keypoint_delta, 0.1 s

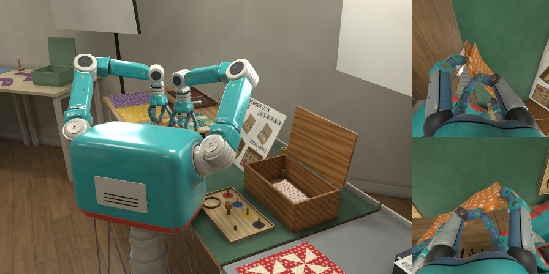R -111 621 1528, 0 100 1, -48 1 -88, 0, tips 0 -3 121, 51 0 128, 0 10 120, -76 0 122. L -227 620 1624, 0 100 0, 48 0 88, 0, tips 0 -2 121, 40 0 125, 0 -15 121, -75 0 122. Base. Camera 825, -1 40 92, 100 3 0

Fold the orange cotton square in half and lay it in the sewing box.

R500500500t500509494i498500499m500486492r500500500 L500500500t500491494i497500499m500514493r500500500 B499500496
